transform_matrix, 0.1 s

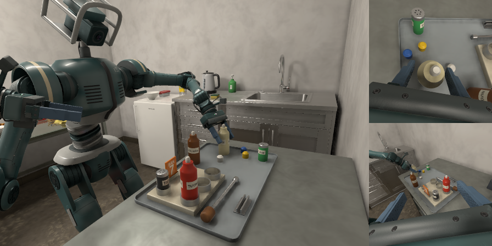R 350 -266 290, 54 79 -29, 84 -54 7, 110. L 511 252 76, 62 -21 -75, -31 -95 0, 66. Base. Camera 832 -538 390, -53 80 -27, 84 54 -6
right matrix: 0.100 0.837 0.538 0.350 0.282 -0.542 0.792 -0.266 0.954 0.072 -0.291 0.290; gripper: 0.110
left matrix: 0.715 -0.315 0.624 0.511 -0.236 -0.949 -0.208 0.252 0.658 0.001 -0.753 0.076; gripper: 0.066
base: 0.000 0.000 0.000

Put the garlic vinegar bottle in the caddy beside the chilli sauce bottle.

left matrix: 0.715 -0.315 0.624 0.511 -0.236 -0.949 -0.208 0.253 0.658 0.001 -0.753 0.077; gripper: 0.044
